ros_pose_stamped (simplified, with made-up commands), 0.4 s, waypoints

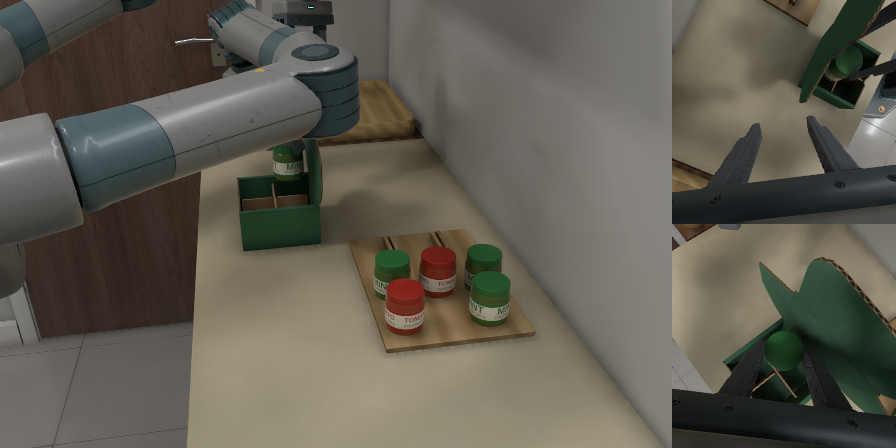R 618 179 990, 36 17 -92, 42 -91 0, 54. L 739 317 1052, -8 -24 -97, -95 -26 15, 66. Base. Camera 144 -929 1455, 41 78 -47, 88 -47 -2
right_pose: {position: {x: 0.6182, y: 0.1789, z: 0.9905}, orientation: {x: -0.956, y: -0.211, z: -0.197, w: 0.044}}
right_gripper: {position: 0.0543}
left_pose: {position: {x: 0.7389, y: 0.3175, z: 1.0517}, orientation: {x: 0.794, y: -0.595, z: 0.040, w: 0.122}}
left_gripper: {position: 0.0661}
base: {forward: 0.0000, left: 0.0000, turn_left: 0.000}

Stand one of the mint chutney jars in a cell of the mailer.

right_pose: {position: {x: 0.6233, y: 0.1860, z: 0.9891}, orientation: {x: -0.954, y: -0.215, z: -0.202, w: 0.045}}
right_gripper: {position: 0.0442}
left_pose: {position: {x: 0.7425, y: 0.3183, z: 1.0542}, orientation: {x: 0.791, y: -0.599, z: 0.040, w: 0.118}}
base: {forward: 0.0000, left: 0.0001, turn_left: -0.001}
